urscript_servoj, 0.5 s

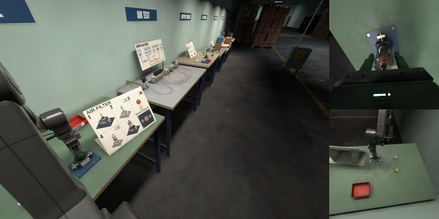R joints 4 33 94 0 54 85, 505 -94 111, 0 0 -100, 100 1 0, 60. Torso joints 479. Base. Camera -113 -68 677, 51 -63 -58, -77 -63 0
servoj([0.0644, 0.5695, 1.6362, 0.0022, 0.9394, 1.4919])
rq_move(116)
set_torso([0.479])
set_base([0.000, 0.000, 0.0000])

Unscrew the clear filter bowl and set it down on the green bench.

servoj([0.0618, 0.5686, 1.6384, -0.0040, 0.9366, 1.9427])
rq_move(170)
set_base([0.000, 0.000, -0.0001])
